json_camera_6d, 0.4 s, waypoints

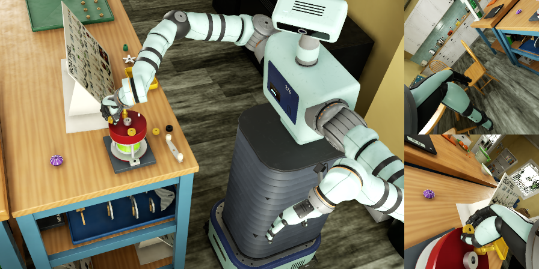R -284 -48 1437, -8 68 73, -75 -52 40, 19, tips 15 26 104, 20 57 105, 5 59 105. L 205 231 1098, -7 68 73, 92 -24 32, 81, tips 13 10 103, 18 -89 104, 3 -90 105. Base. Camera 1188, 8 -68 -73
{"right": {"position": [-0.284, -0.048, 1.437], "rotation": [-0.652, 0.517, -0.555, -0.754, -0.518, 0.403], "gripper": 0.019, "thumb": [0.015, 0.026, 0.104], "index": [0.020, 0.057, 0.105], "middle": [0.005, 0.059, 0.105]}, "left": {"position": [0.205, 0.231, 1.098], "rotation": [-0.392, -0.693, 0.605, 0.917, -0.241, 0.318], "gripper": 0.081, "thumb": [0.013, 0.010, 0.103], "index": [0.018, -0.089, 0.104], "middle": [0.003, -0.090, 0.105]}, "base": [0.000, 0.000, 0.000]}

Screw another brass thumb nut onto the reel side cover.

{"right": {"position": [-0.282, -0.051, 1.440], "rotation": [0.153, 0.727, -0.669, -0.986, 0.063, -0.156], "gripper": 0.022, "thumb": [0.014, 0.025, 0.104], "index": [0.020, 0.059, 0.105], "middle": [0.005, 0.060, 0.105]}, "left": {"position": [0.206, 0.228, 1.099], "rotation": [-0.392, -0.692, 0.607, 0.917, -0.240, 0.319], "gripper": 0.081, "thumb": [0.013, 0.010, 0.103], "index": [0.018, -0.089, 0.104], "middle": [0.003, -0.090, 0.105]}, "base": [0.000, 0.000, 0.001]}
